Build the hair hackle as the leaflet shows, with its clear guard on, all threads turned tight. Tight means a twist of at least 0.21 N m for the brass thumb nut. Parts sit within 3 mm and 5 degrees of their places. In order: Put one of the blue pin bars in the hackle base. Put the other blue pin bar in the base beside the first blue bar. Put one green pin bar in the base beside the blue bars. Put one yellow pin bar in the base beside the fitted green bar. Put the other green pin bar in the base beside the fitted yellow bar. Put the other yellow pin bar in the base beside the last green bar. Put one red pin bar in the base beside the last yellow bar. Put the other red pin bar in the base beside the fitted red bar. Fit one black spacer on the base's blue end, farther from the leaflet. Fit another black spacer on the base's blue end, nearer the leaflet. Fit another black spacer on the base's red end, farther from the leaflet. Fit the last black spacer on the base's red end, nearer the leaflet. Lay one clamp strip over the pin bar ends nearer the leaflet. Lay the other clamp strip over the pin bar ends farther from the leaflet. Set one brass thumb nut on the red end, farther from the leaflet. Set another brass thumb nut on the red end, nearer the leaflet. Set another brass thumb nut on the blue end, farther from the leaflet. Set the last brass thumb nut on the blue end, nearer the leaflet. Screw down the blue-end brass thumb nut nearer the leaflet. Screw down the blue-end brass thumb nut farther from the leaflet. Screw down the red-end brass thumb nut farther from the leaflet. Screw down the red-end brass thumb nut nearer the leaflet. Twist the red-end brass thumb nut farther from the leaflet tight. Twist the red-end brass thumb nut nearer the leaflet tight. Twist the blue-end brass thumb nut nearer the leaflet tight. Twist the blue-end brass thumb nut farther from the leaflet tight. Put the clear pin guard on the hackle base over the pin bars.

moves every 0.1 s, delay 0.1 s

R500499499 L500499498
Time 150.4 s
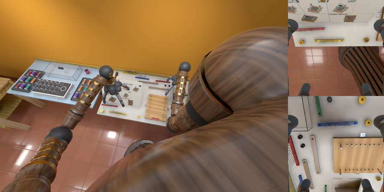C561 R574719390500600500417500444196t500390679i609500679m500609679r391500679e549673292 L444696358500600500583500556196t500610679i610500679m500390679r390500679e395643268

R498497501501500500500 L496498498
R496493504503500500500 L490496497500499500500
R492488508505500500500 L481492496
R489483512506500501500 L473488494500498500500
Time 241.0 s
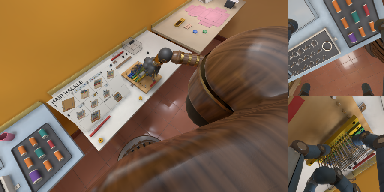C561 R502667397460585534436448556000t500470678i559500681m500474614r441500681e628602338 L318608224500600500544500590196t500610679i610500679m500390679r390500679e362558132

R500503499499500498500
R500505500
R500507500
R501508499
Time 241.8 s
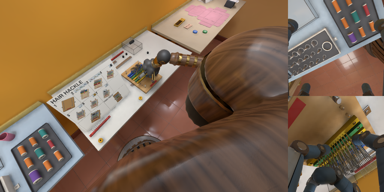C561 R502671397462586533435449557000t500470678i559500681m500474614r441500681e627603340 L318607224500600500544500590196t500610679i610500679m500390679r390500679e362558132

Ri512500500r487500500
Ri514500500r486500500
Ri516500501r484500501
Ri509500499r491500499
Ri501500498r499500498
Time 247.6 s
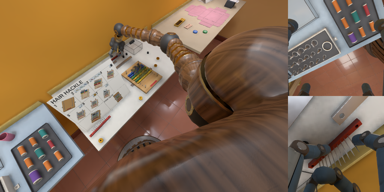C561 R434679466468591526429459558000t500470678i558500681m500474614r441500681e536596383 L319607224500600500544500590196t500610679i610500679m500390679r390500679e363558131

R502496499r512500498
R502491499
R501486500
R500482500e498489503
R501479499
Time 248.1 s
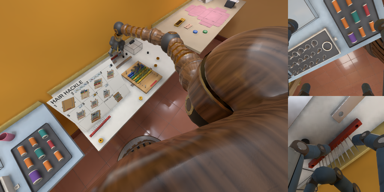C561 R434676466468591526429459558000t500470678i558500681m500474614r441500681e537594383 L319607224500600500544500590196t500610679i610500679m500390679r390500679e363558131

R502478499
R502483500
R501489500
hold
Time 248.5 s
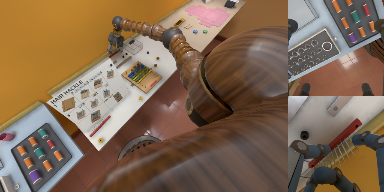C561 R434667466468591526429459558000t500470678i558500681m500474614r441500681e539590385 L319607224500600500544500590196t500610679i610500679m500390679r390500679e363558131

hold
R502499499
hold
R502498500
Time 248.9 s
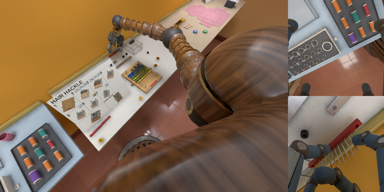C561 R434666466468591526429459558000t500470678i558500681m500474614r441500681e539589385 L319607224500600500544500590196t500610679i610500679m500390679r390500679e363558131

R501492500
R501485499
R503475498
R505467496e506483504
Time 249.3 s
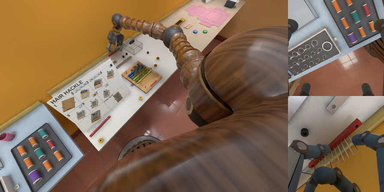C561 R434663466469591526429459558000t500470678i558500681m500474614r441500681e540588385 L319607224500600500544500590196t500610679i610500679m500390679r390500679e363558131

R514464488e519481504
R522467478e532486502
R531478471e541493499
R535490466499500500500e545500495
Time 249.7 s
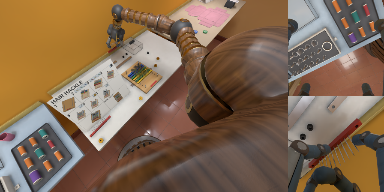C561 R440649461469591527429459558000t500470678i558500681m500474614r441500681e551581386 L319608224500600500544500590196t500610679i610500679m500390679r390500679e363558131

R537497464e546502492
R537500463499500500500
R537500463
R537501464e539504487
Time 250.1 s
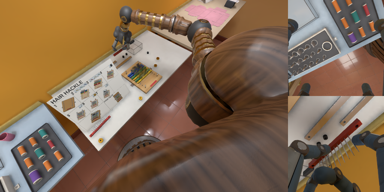C561 R455646445469591527430459558000t500470678i558500681m500474614r441500681e572581383 L319607224500600500544500590196t500610679i610500679m500390679r390500679e362558131

R537500464e539503485
R537500464499501500500e539503483
R537501463e536503482
R537500463e536502480
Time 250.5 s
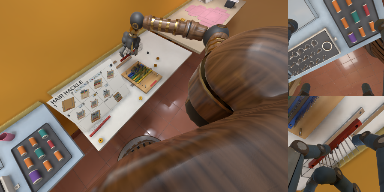C561 R471646430469591527430458558000t500470678i558500681m500474614r441500681e591582375 L319607224500600500544500590196t500610679i610500679m500390679r390500679e362558131

R537500463e535502478
R537501464e535502476
R537501464e534502474
R537501464e534503471
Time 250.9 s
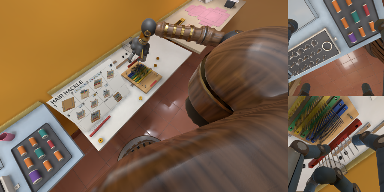C561 R486646414469591527430458559000t500470678i558500681m500474614r441500681e609583365 L318607224500600500544500590196t500610679i610500679m500390679r390500679e362558131

R536504464499500499500e532504470
R534511466e530506469
R526525474e521514473
R517536483499501500500e512520479
